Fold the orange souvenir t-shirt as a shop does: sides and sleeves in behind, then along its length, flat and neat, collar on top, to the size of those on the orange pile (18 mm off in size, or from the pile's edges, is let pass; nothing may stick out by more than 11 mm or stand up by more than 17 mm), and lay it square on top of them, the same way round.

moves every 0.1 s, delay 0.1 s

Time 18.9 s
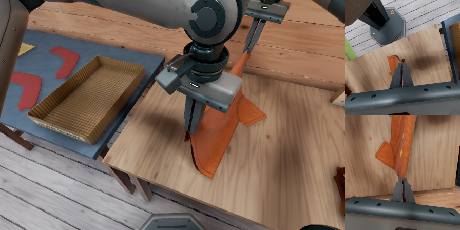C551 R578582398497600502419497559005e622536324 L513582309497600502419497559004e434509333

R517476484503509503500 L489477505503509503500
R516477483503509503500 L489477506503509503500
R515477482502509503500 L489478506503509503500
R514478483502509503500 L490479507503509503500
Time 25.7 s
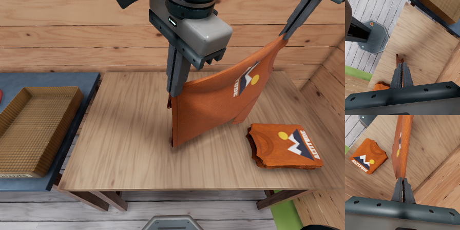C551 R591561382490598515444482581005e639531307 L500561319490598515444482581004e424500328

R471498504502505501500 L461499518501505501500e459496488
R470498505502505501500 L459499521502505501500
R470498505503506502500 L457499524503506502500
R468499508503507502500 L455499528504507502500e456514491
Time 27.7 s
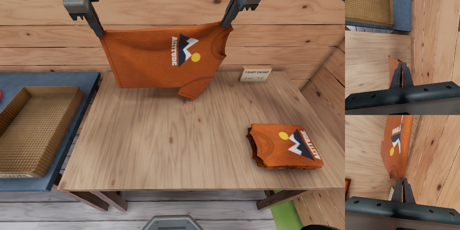C551 R550562410494587549490450586005e617530326 L440562396494587549490451587004e376521314

R495499518507507501500 L495500545508506501500
R497500516507506500500 L497500540507506500500
R498500514506505500500 L499499534506505500500
R500500509 L500498522505503500500
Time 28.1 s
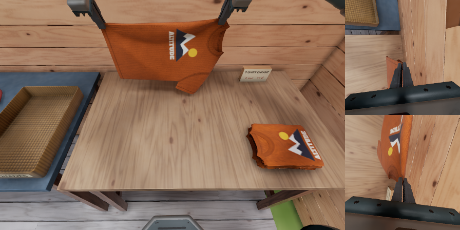C551 R548562417498583556496444583005e614530328 L437563412497583555497445583004e379525317

R500499503 L502499509503502500500
L501498501
hold
hold
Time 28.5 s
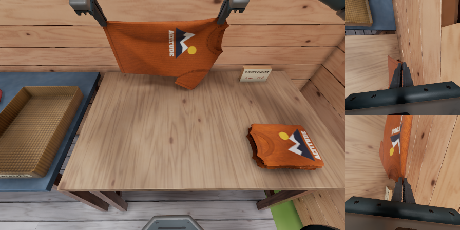C551 R548562418498582557497443582005e614531328 L438562415498582557498443582004e379526318

L501499499
hold
R501499499 L502499499
R502500499 L503499499
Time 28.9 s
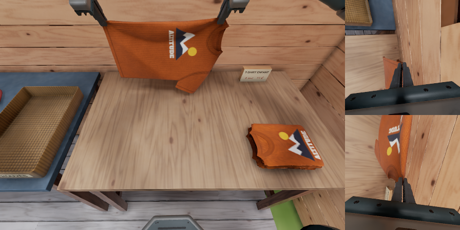C551 R548562418498582557497443582005e614531328 L438563415498582557498443582004e379526318

hold
hold
hold
hold
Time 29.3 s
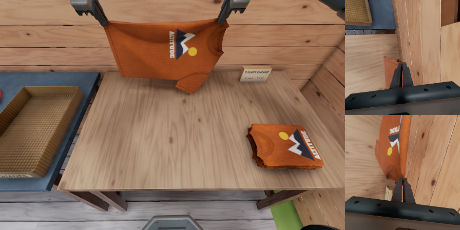C551 R549563418498582557497443582005e614531328 L438563415498582557498443582004e380526318

hold
hold
hold
hold
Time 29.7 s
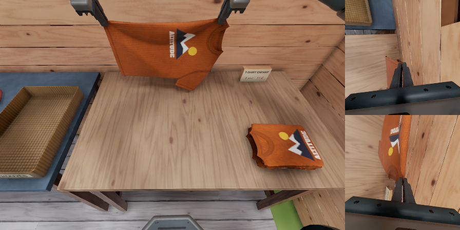C551 R549563418498582557497443582005e614531328 L438563415498582557498443582004e380526318

hold
hold
hold
hold
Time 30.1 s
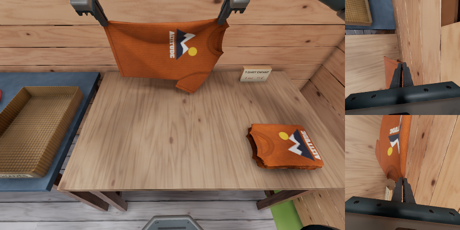C551 R549563418498582557497443582005e614531328 L438563415498582557498443582004e380526318

hold
hold
hold
hold
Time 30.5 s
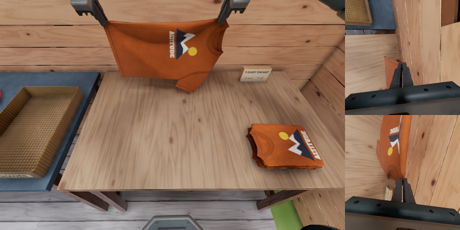C551 R549563418498582557497443582005e614531328 L438563415498582557498443582004e380526318

hold
hold
R501498500 L500498500
R501497508501501500500 L499497507501500500500
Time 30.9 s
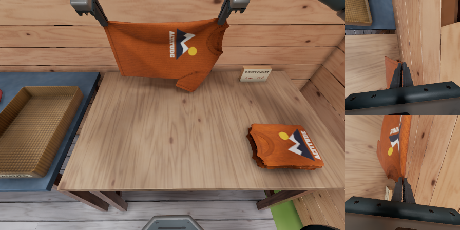C551 R549563418498582557497443582005e614531328 L438563415498582557498443582004e380526318

R501495517502501500500 L498495516502500500500
R500494523503500500500 L498494522502500500500e513498509
R500494524503500500500 L499494525503500500500
R500494523504500500500 L500494524503500500500
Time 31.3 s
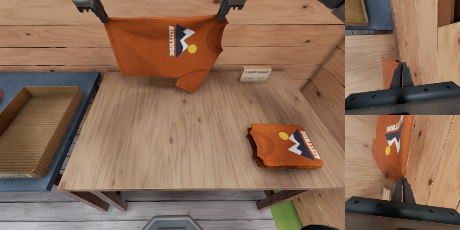C551 R549561425498581559497441581005e611531330 L438561422499581559498441581004e383525320

R500494522 L499495522503500500500
R500495521504500500500 L500495521504500500500
R500496520 L499496519
R499497517504500500500 L499497517503500501500
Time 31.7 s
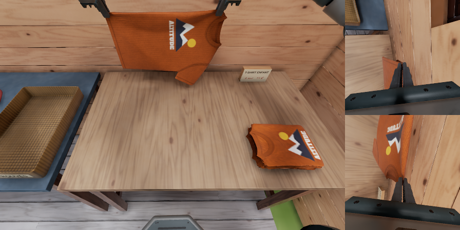C551 R549560434498579562497438579005e606531332 L437560431499579562498438579004e387526323

R500497514 L500497514503500501500
R500497510503500500500 L500497510
R500497506 L500498506502500500500
R500499500 L500499501
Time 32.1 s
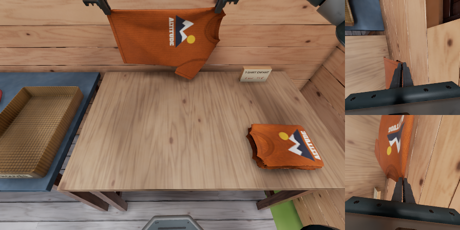C551 R549560438498577564497436577005e604531333 L437560435498577564498436577004e389526324

R500501495 L500501495
R501505486 L501504486
R501508478 L501508478
R502512471 L501512471e483504490
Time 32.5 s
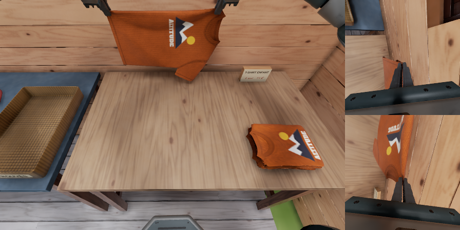C551 R549561435498577564497436576005e607532332 L438561432498577564498436577004e386527323

R501514467 L501514467
R501516466 L501516466
R501517467e518506491 L501517467
R502519468 L501519467
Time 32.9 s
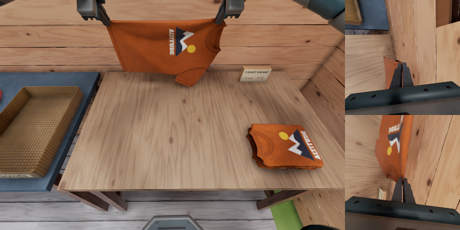C551 R549567424498576565497435576005e615535328 L438567420498576565498435576004e378529318

R502520468 L501520468
R501522467498500501500 L501522467498500500500
R501523467 L501523467
R501524467497500500500 L501524467497500500500
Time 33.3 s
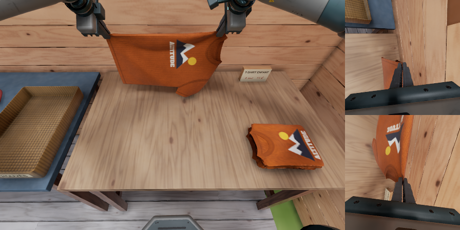C551 R549575412498577564498436577005e622538325 L438575409498577564498436577004e372533314

R501525467 L501524467
R501524468498500500500 L501525468497500500500e491508493
R502526468498501500500 L501525468e490508492
R502526469497501500500 L501525469498500500500
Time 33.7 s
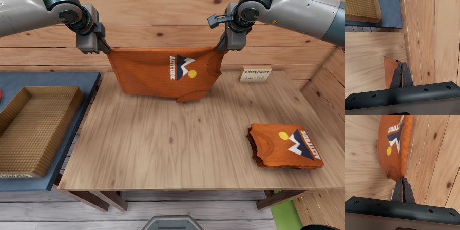C551 R550585401498579562498438579005e627543322 L438585398498579562498438579004e368536311

R502526470 L501526469498500500500
R501526471498500500500 L501527471497500500500
R501526471498500500500 L501527471
R501526472497500500500 L501526472497500500500
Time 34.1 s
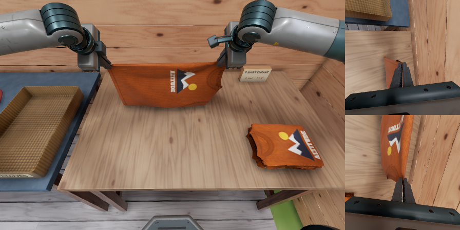C551 R550595390498580560498440580005e630548319 L439595387498580560498440580004e364541308

R501526472 L501526472
R501526473498500500500 L501525473497500500500
R501526473498500500500 L501526473
R501525474497500500500 L501525474498500500500
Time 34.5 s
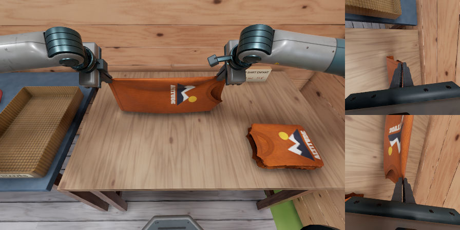C551 R550604381498582558498442582005e633553317 L439604377498582557498443582004e362545306

R501524475e504510496 L501525474498500500500e497510497
R501523476498500500500 L501523475497500500500
R501523476498500500500 L501522476
R501522477498500500500 L501522477498500500500
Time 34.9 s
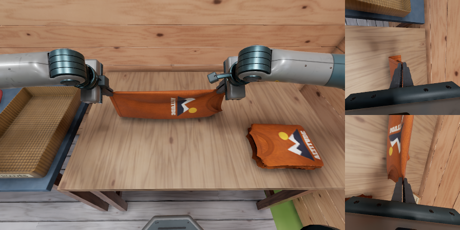C551 R551614372498583555498445583005e634557316 L439614369498583555498445583004e361549304

R501522478498500500500 L501521479498500500500
R501520480498500500500 L501520479
R501519480498500500500 L500519480498500500500
R501517481498500500500 L500518480498500500500
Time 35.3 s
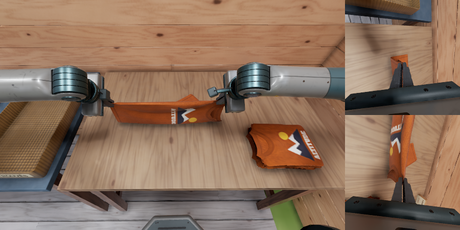C551 R551621365498585553498447585005e636562314 L440622361498585553498447585004e360554303

R500517481 L500516482498500500500
R500516483498500500500 L501515483
R500515484 L501515484498500500500
R501514485 L501514485
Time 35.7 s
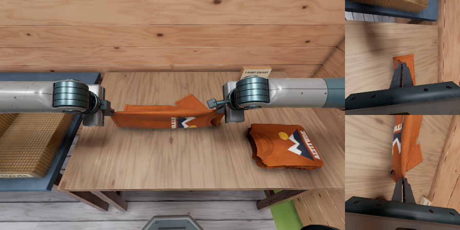C551 R551628359498586551497449586005e636566313 L440628355498586551498448586004e359558302

R501512486499500500500 L501513486
R501511487 L500512487499500500500
R501510488499500500500e499504499 L500510488
R501507492499501500500 L500506492
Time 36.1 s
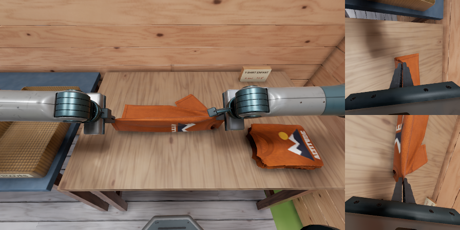C551 R551632354498586551497449586005e636568312 L440632351499587550498450586004e359561301

hold
hold
R500499499
hold
hold
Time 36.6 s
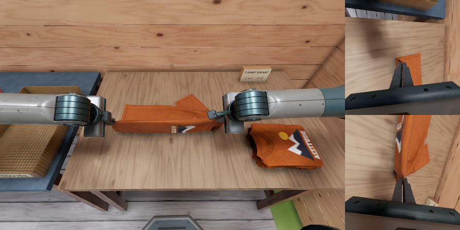C551 R551633353498587550498450587005e636568312 L440633350499587550498450587004e359561301

hold
hold
L499499499
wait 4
R500501495 L500502495
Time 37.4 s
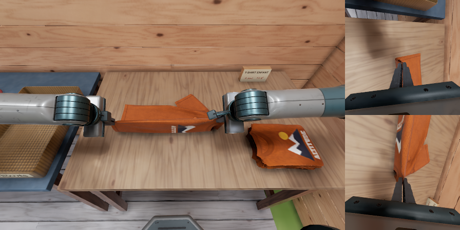C551 R551633353498587550498450587005e636568312 L440633350499587550498450587004e358561301

R500504491499500500500 L500504491499500500500
R501507487 L500506486498500500500e501501500
R501508485498500500500 L501508485
R501510483498500500500 L501509483498500500500
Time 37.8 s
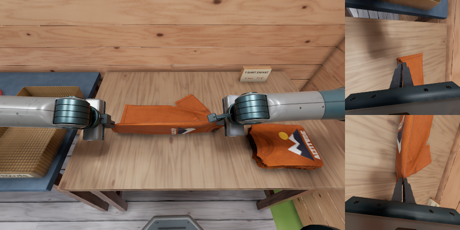C551 R551635350498587549498451587005e637570311 L440635346499587549498451587004e358562301

R501511483498500499500 L501511483498500500500
R501513482498500499500 L500513482497500500500
R500514482497500500500 L500514482
R500515482 L501516482498500500500
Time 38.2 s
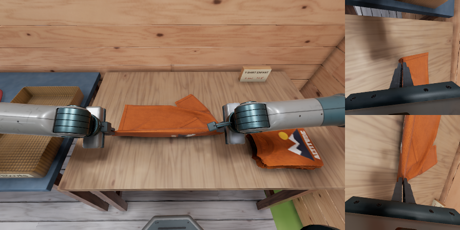C551 R551640344499589546497454589005e637573310 L440640340499589546498454589004e358565300

R501516483498500500500 L501516482498500500500
R501518483498500500500 L501517483
R501518484498500500500 L500517485498500500500
R501518485 L500518486
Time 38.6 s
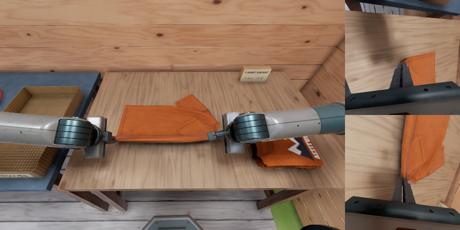C551 R551647338499590544497456590005e637578309 L440647335499590544498456590004e358570299

R501517487499500500500e499509497 L501518487
R501517489 L501517488499500500500
R500515491499500500500 L501515490
R500514491 L500514492499500500500e501505500
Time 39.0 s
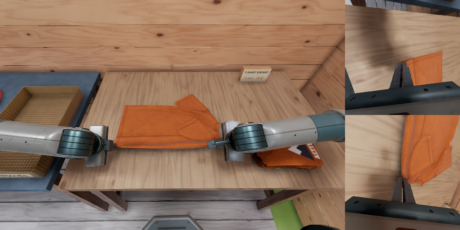C551 R552654334499590543497457590005e637582307 L440654330499590543498457590004e358574298

R500512493499500500500 L500511493
R500507495 L500507496
hold
hold
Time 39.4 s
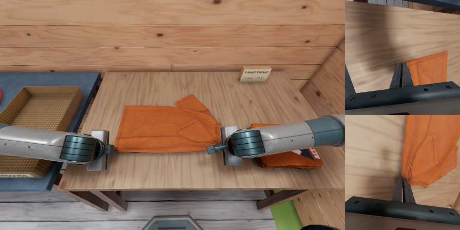C551 R552656332499591542497458591005e636584307 L440656329499591542498458590004e359575298

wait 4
R500498499499500500510 L500498499499500500510
R500497499498500500524 L500497498498500500524
R500496499497500500500 L500496498496500500500
R500496498495500500514 L500496497495500500514
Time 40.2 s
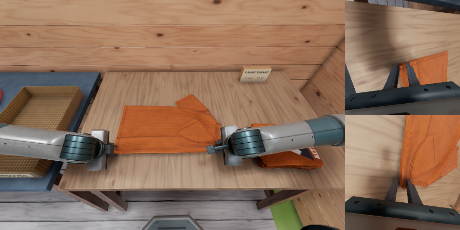C551 R552656332499591541497459591029e636583307 L440656329499591541498459591028e359574298

R501495497494500500500 L500495497494500500500
R501493497493500500500 L500493496493500500500
R500489496491500500500 L501489496491500499500
R500485497490500500500 L501484497490500499500
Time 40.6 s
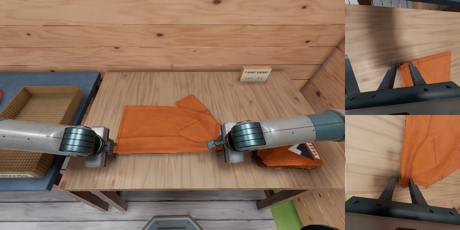C551 R552654331499594534497466594043e637579308 L440654328499594533498467594042e359571299

R500479500491500499500 L500481499491500500500
R500475503492500499500 L500479502493500500503
R500472506492500499500 L500476505493500500500
R500472509491500500500e497476509 L500475506493500500500
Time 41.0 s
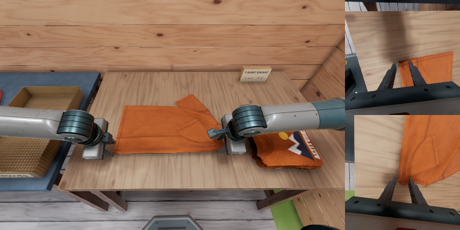C551 R552645332500598521497479598043e636572311 L440646328500598522497478598045e358564301

R499479512492500500500e496480509 L500478509493500500500
R498489515494500500500e495487508 L500485510493500500500
R498496518496500500500 L500491513495500500500
R497499521 L500496516497500500500
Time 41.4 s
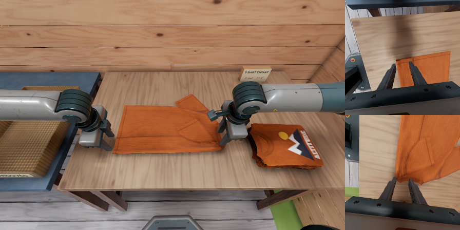C551 R551640337500599513497487599043e635566314 L440641332500599514497486599045e360558303

R496499525498500500500 L500499519498500500500
R495499528498500500500 L500500521498500500500
R493499532498500500500 L500500524498500500500
R491500535498500500500 L501499527498500500500
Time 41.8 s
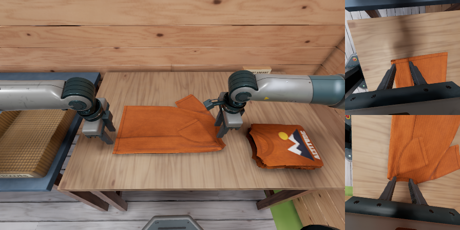C551 R550640346500600510497490599043e631566318 L440640339500599511497489599045e362558305

R489500538 L501499530498500500500
R488500541498500500500 L501500532498500500500e514496515
R487500543 L501501535498500500500
R486501546498500500500 L501501537498500500500
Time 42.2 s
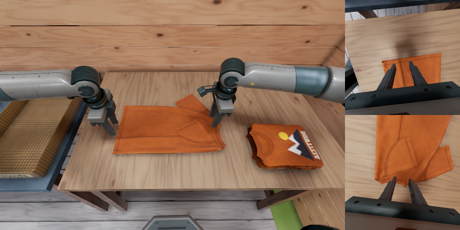C551 R546641361500600507497493600043e623566324 L440641350500600507498493600045e366557310

R484501548e466497522 L502501538498500500500
R483501549499500500500 L502501539498500500500
R483501550499500500500 L502501540
R483502549499500500500 L502502540499500500500
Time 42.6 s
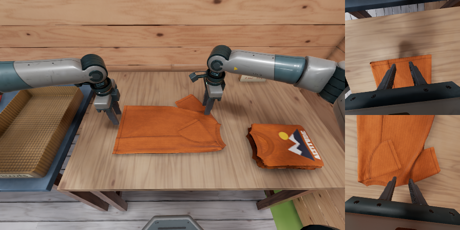C551 R540641379500600504497496600043e610565331 L441641365500600504498496600045e373557316

R484503549499500500500 L501502539499500500500
R484503547499500500500 L501502538499500500500e524502518
R484502545 L502502536499500500500e524502517
R485502542500500500500 L502502534499500500500e526504517
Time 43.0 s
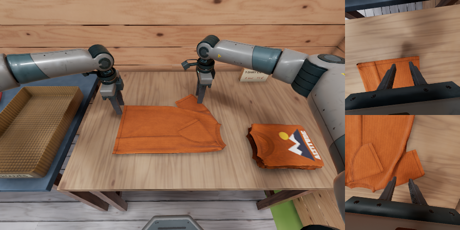C551 R534642397500600501497499600043e594565338 L442642379500600501498499600045e381558322

R486502538 L502502530e525504516
R488502532500500500500 L502502526500499500500
R493502520 L501502516
hold
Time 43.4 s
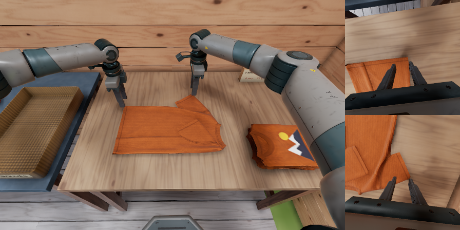C551 R529644410499600499497501600043e578566341 L442644390500600500497500600045e388559326

L500498501
R501498499
hold
hold
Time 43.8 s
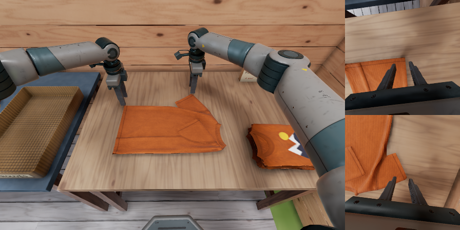C551 R529644412500600500497500600043e577566342 L442644391500600500497500600045e388559327

R501505500 L500505500499500500500
R501510500499500499500 L500510500
R502516500 L500515500
R502517501499500500500 L500517501499501500500
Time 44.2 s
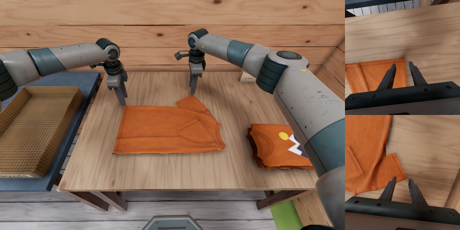C551 R529646412500600499497501600043e575567342 L442646391500600499497501600045e389561327

R502518501499500500500 L500518501
R502517501498500500500 L501518500498500500500
R501516500 L500516500
R501514499 L500513500
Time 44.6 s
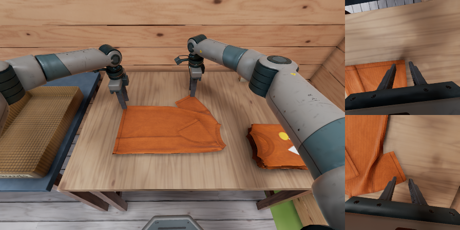C551 R529653413500600497497503600043e571571341 L442653392500600497497503600045e392565328

R501511498 L500511499
R501509498 L501509498500500500500
R501507498 L501507499
R501505498 L501505499
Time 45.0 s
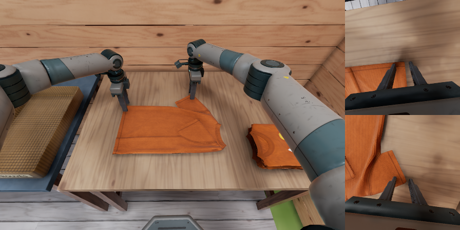C551 R529658413500600497497503600043e569573341 L442658392500600497497503600045e393568328

R500503498 L501503499
L501502499
R500502499
R501502499500500500497 L501502499500500500494
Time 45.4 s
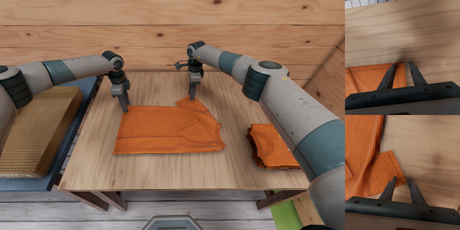C551 R529659413500600497497503600042e568574341 L442659393500600497497503600046e393568328

R501502498 L501502498
R501502498500500500493 L501502496500500500490
R501502498 L500502496
R500502498500500500492 L500502496500500500495
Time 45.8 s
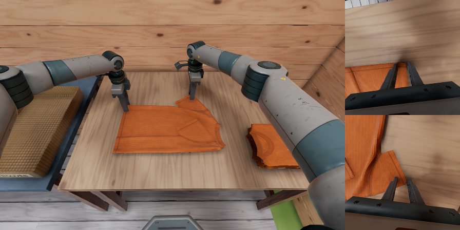C551 R529659413500600496497504600034e568574341 L442659392500600496497504600034e393568328

L500502495
R501502498501500500496 L500502496500500500492
R501502497 L500502495
R501502497501501500494 L500502496501500500497
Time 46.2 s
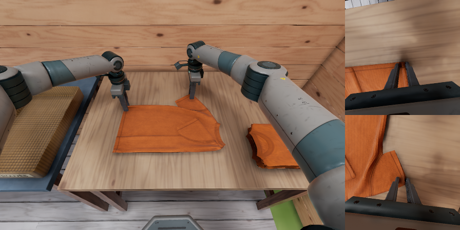C551 R529659413500600496497504600023e569574341 L442658391500600496497504600021e392568328

L500502495
R501502498500500500493 L500503495500500500492
R501502497 L500503495e501500500
R501502497500500500495 L500503495500500500495e501499501
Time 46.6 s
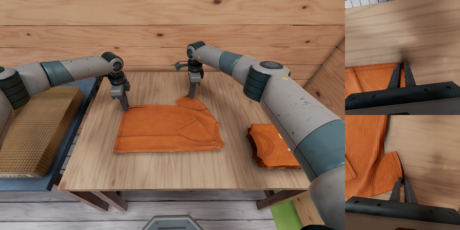C551 R529658413500600497497503600011e570574341 L442658390500600497497503600011e391568328

R501502497500500500495 L500503494500500500495
R501503497 L500503494
hold
hold
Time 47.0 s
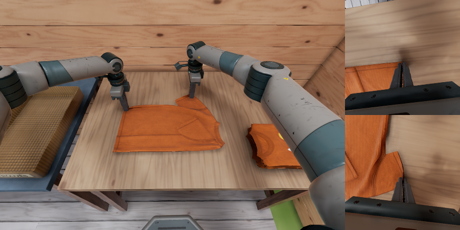C551 R529658412500600497497503600004e570574341 L442658389500600497497503600004e390567327

hold
L500503497
R501502497
R501498497 L500501497500500500500
R501492496501500500500 L500498497501500500500
R501487495502500500500 L500496497502500500500
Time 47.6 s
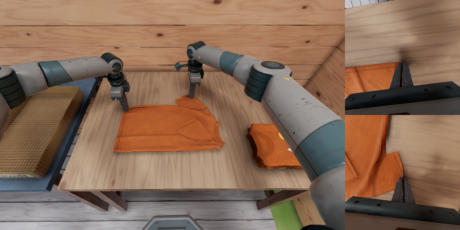C551 R529658412500600497497503600004e572573341 L442658388500600497497503600004e390566326

R501482494503500500500 L501494496503500500500
R501481492503500501500 L501493496503500501500
R501480491503500501500 L500492496503500500500
R501480490503500501500 L500492496504500500500
